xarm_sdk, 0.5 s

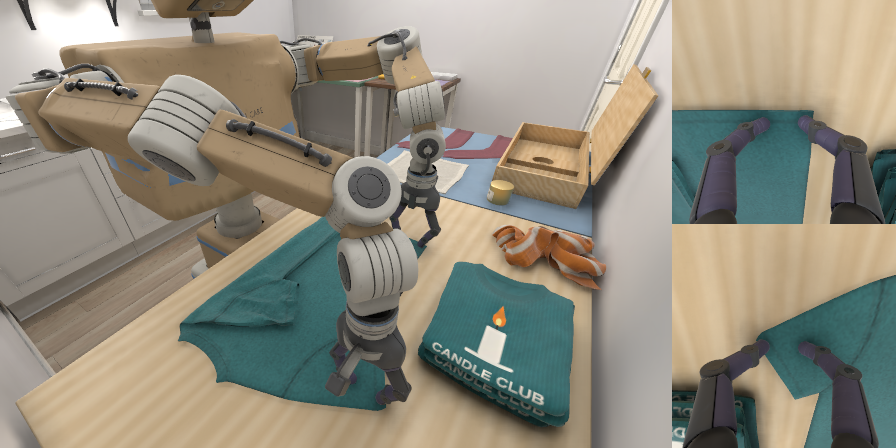R 547 -221 18, 0 0 -100, -100 0 0, 34, tips 0 -25 146, 0 25 146. L 459 144 18, -1 0 -100, 100 0 -1, 33, tips 0 25 146, 0 -24 146. Base. Camera 651 -436 468, -48 67 -57, 82 57 -1
right.set_servo_cartesian([547.3, -221.0, 17.7, -179.9, 0.0, -89.9])
right.set_gripper_position(226)
right.move_thumb(0.0, -25.4, 145.8)
right.move_index(0.0, 24.7, 146.3)
left.set_servo_cartesian([459.4, 143.8, 17.6, -179.7, -0.2, 89.9])
left.set_gripper_position(219)
left.move_thumb(0.0, 24.9, 146.0)
left.move_index(0.0, -24.3, 146.3)
base.move(0.0, 0.0, 0.0)

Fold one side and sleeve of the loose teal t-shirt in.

right.set_servo_cartesian([546.5, -221.8, 13.3, -179.8, 0.0, -89.9])
right.set_gripper_position(244)
right.move_thumb(0.0, -25.9, 146.5)
right.move_index(0.0, 25.9, 147.2)
left.set_servo_cartesian([459.2, 143.6, 14.7, -179.7, -0.2, 89.9])
left.set_gripper_position(227)
left.move_thumb(0.0, 25.1, 146.1)
left.move_index(0.0, -24.6, 146.4)
base.move(0.2, 0.0, 0.0)
